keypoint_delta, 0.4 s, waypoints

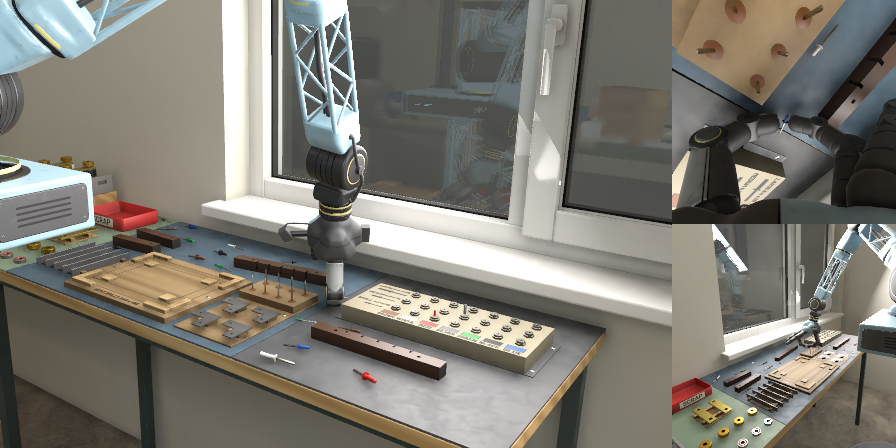R 5 501 1261, -1 97 23, -5 -23 97, 10, tips 0 -18 158, 30 125 157, 0 15 160, -30 125 157. Camera 509, 1 27 96, 100 -2 0

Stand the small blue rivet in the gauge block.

R499504499500496514501500495t500506500i500500500m500492500
